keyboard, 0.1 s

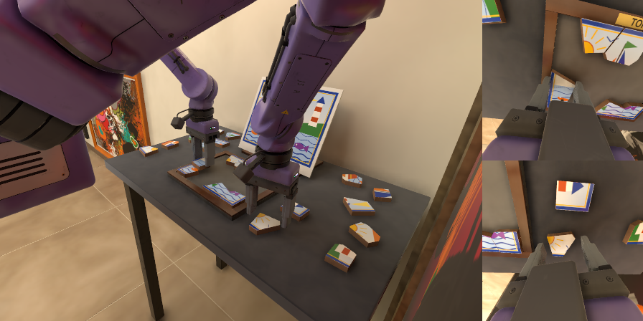R 65 343 449, 0 100 0, 86 0 -52, 71. L -105 337 699, 0 100 0, 70 0 -72, 48. Base. Camera 1179, 1 44 90, 100 -2 0

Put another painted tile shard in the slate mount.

R> f3 L> f1 x6
